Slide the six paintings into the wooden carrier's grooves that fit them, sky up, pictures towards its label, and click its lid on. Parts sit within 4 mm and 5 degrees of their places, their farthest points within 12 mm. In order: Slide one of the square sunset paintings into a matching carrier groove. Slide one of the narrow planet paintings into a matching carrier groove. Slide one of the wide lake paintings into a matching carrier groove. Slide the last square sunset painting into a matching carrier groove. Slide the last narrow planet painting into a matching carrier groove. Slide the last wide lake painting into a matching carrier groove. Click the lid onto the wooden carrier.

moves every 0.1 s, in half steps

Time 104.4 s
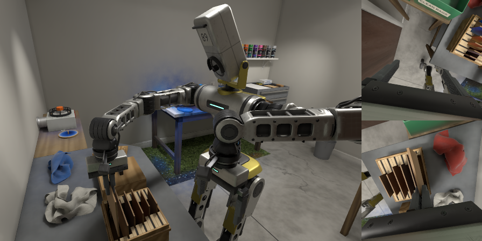C520 R446612381500600500412500452004e463557451 L525594351500600500438500578110e596533347

hold
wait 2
R500500500
R500504498
R500508498
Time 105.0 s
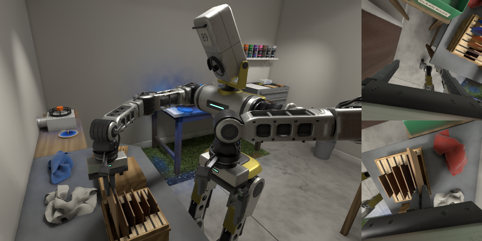C520 R446613381500600500412500452004e463558451 L525594351500600500438500578110e596533347

R500508498
R500508500
R500510500
R500510500
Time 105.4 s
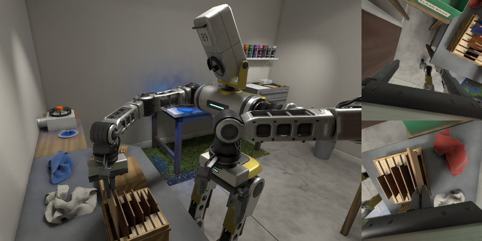C520 R446614381500600500412500452004e463559451 L525594351500600500438500578110e596533347

R500510500
R500508500
R500508500
R500506500
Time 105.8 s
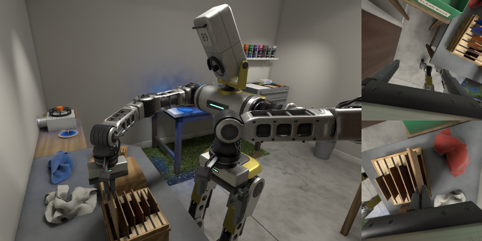C520 R446617381500600500412500452004e463560450 L525594351500600500438500578110e596533347

hold
hold
hold
R500512500
R500528500
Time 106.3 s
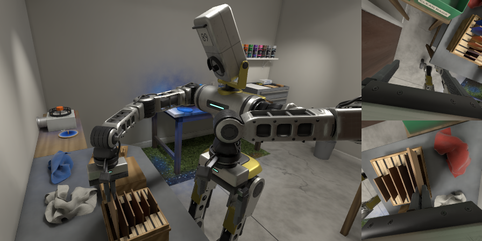C520 R446619381500600500412500452004e463561451 L525594351500600500438500578110e596533347

R500550500
R500564500
R500566500
R500558500
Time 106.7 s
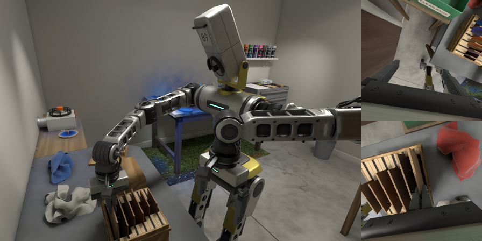C520 R446631381500600500412501452004e465567450 L525594351500600500438500578110e596533347

R500542500
R500524500
R500510500
hold
